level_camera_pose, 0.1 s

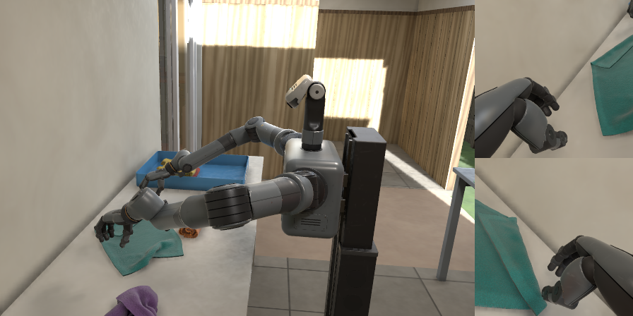R -368 725 1709, -27 96 -5, -95 -27 -17, 28, tips 17 25 124, 26 69 125, 6 69 125, -15 69 121. L -358 637 1147, -20 97 12, 84 23 -49, 38, tips 17 -20 124, 26 -74 124, 6 -74 124, -15 -75 121. Base. Camera 1605, 1 30 95, 100 -3 0
R408681677473596495405473483028t500500500i500500500m500500500r500500500 L411659537480597512584523451038t500500500i500500500m500500500r500500500 B500500500

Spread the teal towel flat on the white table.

R410676675475597496404474487036t500495500i500505500m500505500r499505500 L411660537481598511583522449038
